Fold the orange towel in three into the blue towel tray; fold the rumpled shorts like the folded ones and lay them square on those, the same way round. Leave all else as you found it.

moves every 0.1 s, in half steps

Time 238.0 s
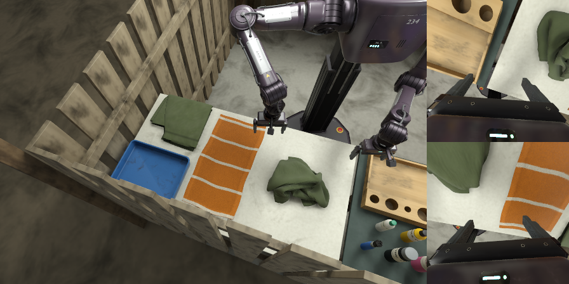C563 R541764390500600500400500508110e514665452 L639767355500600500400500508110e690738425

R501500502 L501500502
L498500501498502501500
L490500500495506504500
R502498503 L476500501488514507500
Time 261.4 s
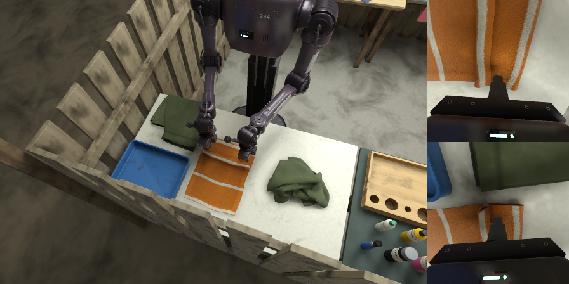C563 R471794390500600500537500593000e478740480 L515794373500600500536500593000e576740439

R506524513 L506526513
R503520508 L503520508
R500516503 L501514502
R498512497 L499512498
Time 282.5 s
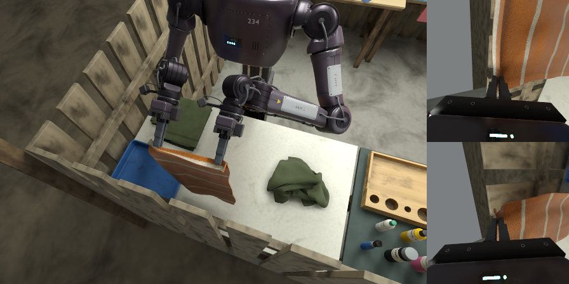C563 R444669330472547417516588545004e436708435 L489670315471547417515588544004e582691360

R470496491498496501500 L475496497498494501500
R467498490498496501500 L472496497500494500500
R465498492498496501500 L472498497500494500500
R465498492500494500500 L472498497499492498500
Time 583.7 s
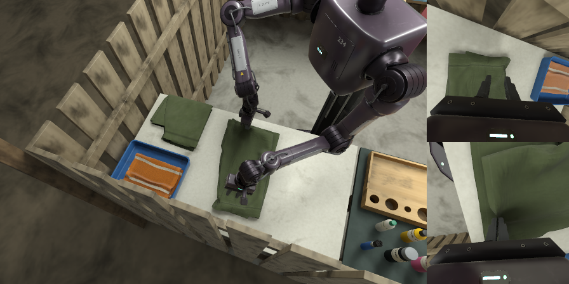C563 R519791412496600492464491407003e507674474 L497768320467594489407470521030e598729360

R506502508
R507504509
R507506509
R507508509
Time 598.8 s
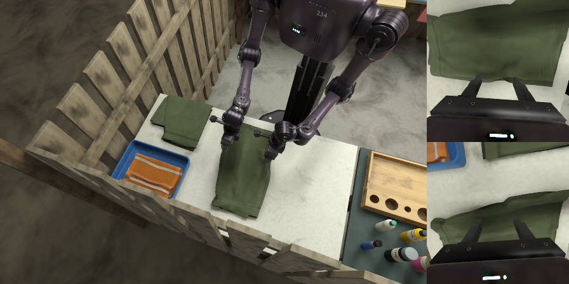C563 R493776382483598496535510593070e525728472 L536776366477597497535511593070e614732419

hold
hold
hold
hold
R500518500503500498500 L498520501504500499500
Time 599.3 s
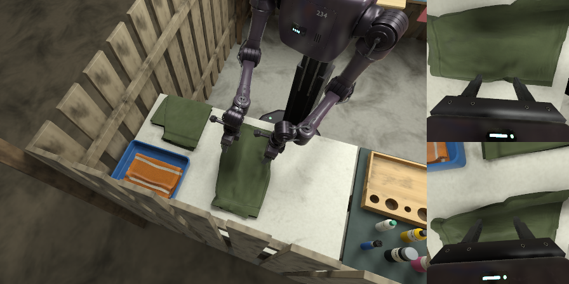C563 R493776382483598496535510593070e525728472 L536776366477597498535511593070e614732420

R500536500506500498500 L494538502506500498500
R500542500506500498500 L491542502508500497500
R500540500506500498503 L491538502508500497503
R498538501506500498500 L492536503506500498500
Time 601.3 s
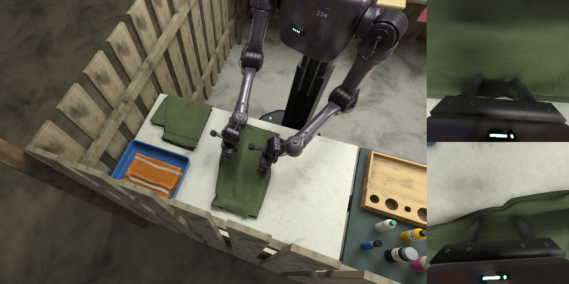C563 R492800381487599505535500594072e526724462 L533800366481598507535500594072e615731407

R501500502 L501500502500500500490
hold
hold
hold
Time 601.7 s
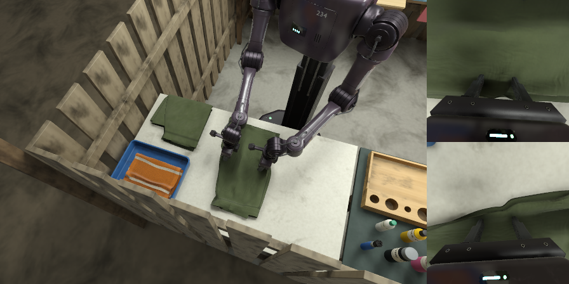C563 R492800381487599505535500594063e526724462 L533800366481598507535500594062e615731407

R501500502500500500493 L500502503500500500494
hold
hold
hold
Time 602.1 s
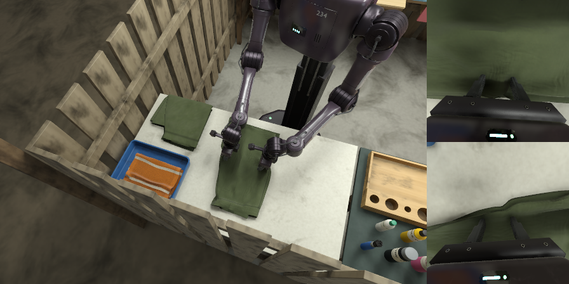C563 R492800381487599505535500594056e526724462 L533800367481598507535500594056e615731407

R501500502500500500492 L501500502500500500490
L501500502500500500490
hold
hold
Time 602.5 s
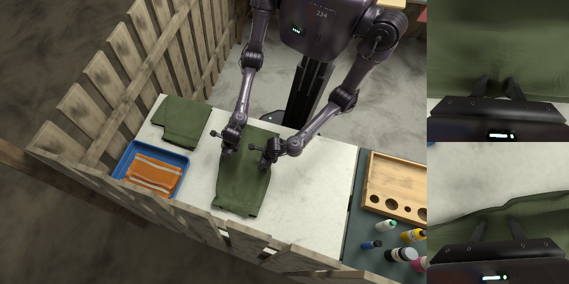C563 R492800381487599505535500594048e526724462 L533800366481598507535500594046e615731407

R501500502498500501492 L501500502500500500494
L501502502
R500502503
hold
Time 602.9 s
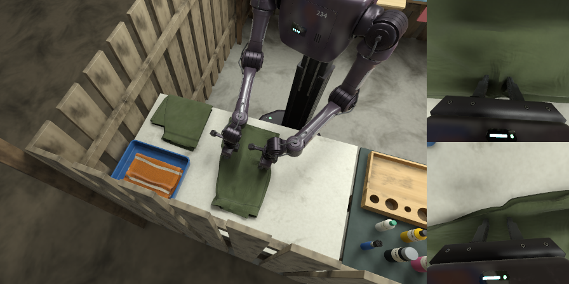C563 R492800382487599505535500594040e526725462 L533800366481598507535500594040e615731407

hold
R501500502500500500492 L501500502500500500490
L501500502500500500490
hold
hold
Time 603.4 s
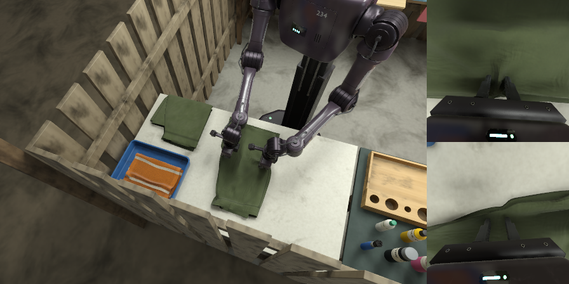C563 R492800382487599505535500594032e526725462 L533800366481598507535500594030e615731407

R500500500500500500492 L501502502500500500493
hold
hold
R501500502
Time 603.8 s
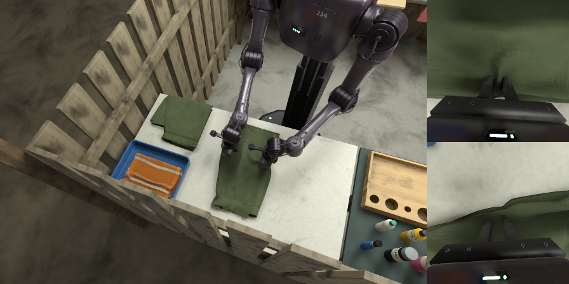C563 R492800381487599505535500594024e526724462 L533800366481598507535500594024e615731407

R501500502500500500492 L501500502500500500492
hold
hold
hold
R501500502500500500492 L500502503500500500492
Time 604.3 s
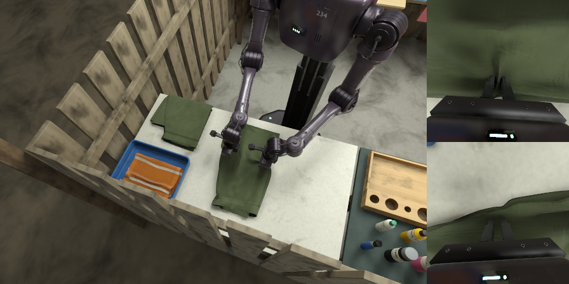C563 R492800381487599505535500594009e526724462 L533800366481598507535500594009e615731407

R501500502500500500492 L500502503500500500492
R501500502500500500495 L500500500498500501495
hold
hold
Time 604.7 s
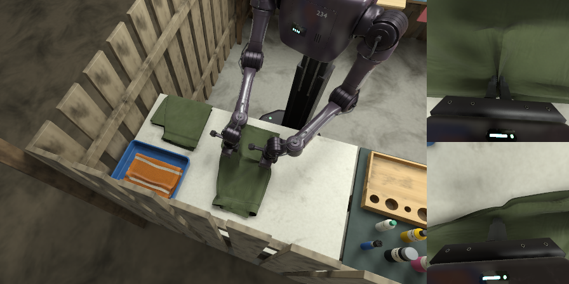C563 R492800381487599505535500594000e526724462 L533800366480598507535500594006e616731407

hold
hold
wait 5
R501498502500500500514 L501502502500500500511
R501496502500500500526 L501502502500500500523
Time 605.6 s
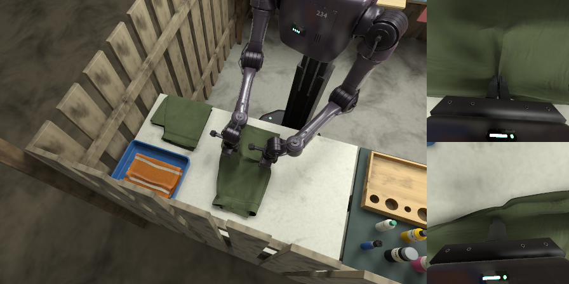C563 R492800381487599505535500594000e526724462 L533800366480598507535500594003e616731407

L501500502
hold
hold
hold
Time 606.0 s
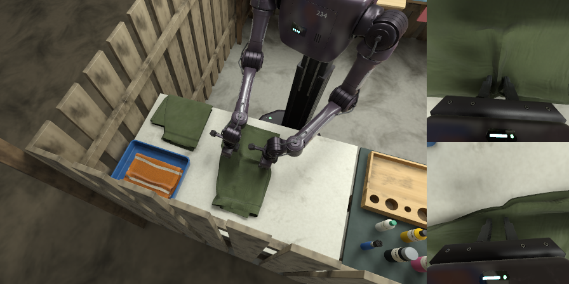C563 R492800381487599505535500594026e526724462 L533800366480598507535500594026e616731407

hold
R501498502500500500512 L501500502500500500512
hold
hold
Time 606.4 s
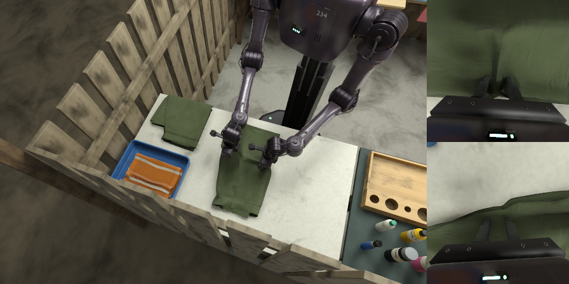C563 R492800381487599505535500594038e526724462 L533800366481598507535500594038e616731407

hold
R500500503500500500512 L501502502500500500512
hold
R501500502498500501512 L500500500500502500512
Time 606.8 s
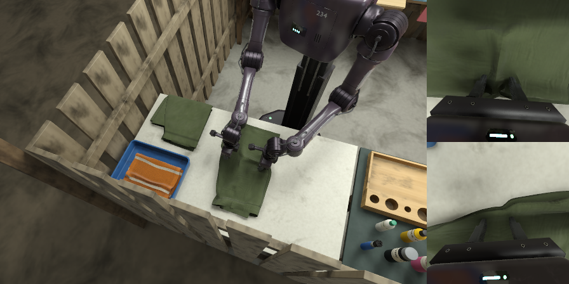C563 R492800382487599505535500594057e526724462 L533800366481598507535500594057e616731407

hold
L500500503500500500500
hold
R500500500499500498512 L501500502500500500512
hold
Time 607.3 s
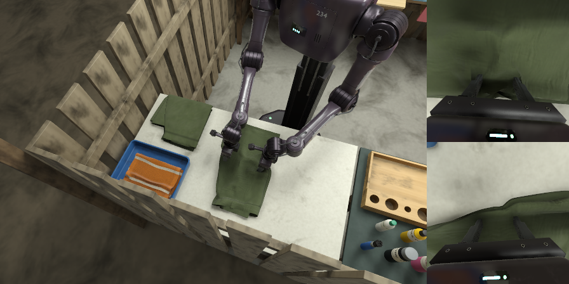C563 R492800381487599504535500594074e527725463 L533800366481598507536500593074e615731407

R501500502500500500500
hold
R501500502500500500504 L501500502500500500504
hold
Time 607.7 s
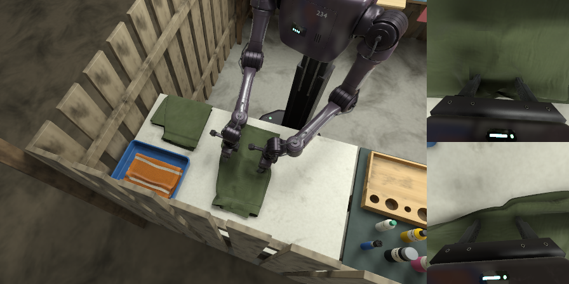C563 R492800381487599505535500594078e527725462 L533800366481598507536500593078e615731407

hold
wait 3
R501504502 L500502500
R501508502 L500504500
R501508502 L501506502
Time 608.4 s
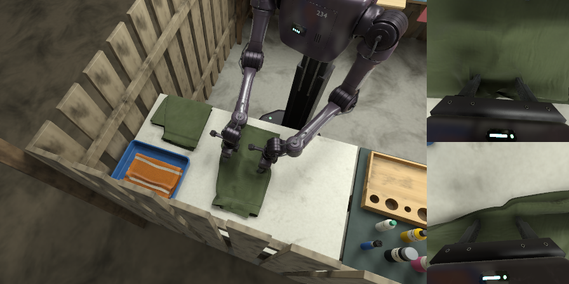C563 R492801381487599505535500594078e527725462 L533801366481598508536500593078e615731407

R500506500 L501506502
hold
R501504502
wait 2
R500504503500500500492 L501506502500500500493
R500506503500500500490 L501506502500500500490
R501506502500500500490 L501506502500500500490
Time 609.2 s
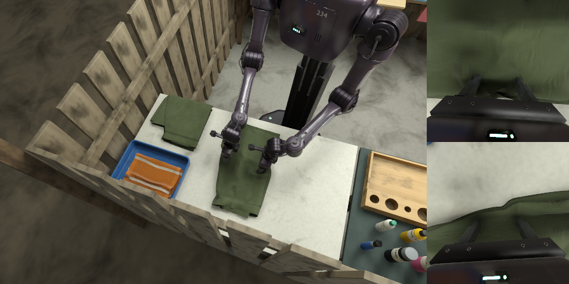C563 R492801381487599504535500594078e527724462 L533801366481598507536500593077e615731407

L501506502500500500490
R500506503500500500495 L501506502500500500495
hold
hold
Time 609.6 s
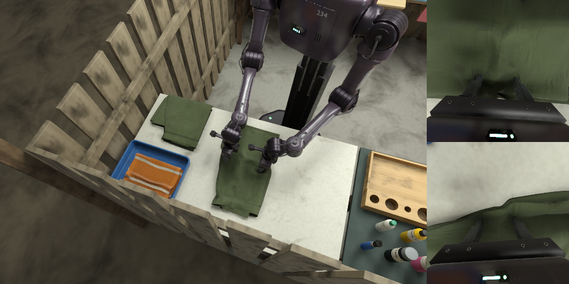C563 R492801381487599504535500594064e527724462 L533801366481598507536500593066e615731407

hold
hold
R500506503501500502493 L502506503500500500493
hold
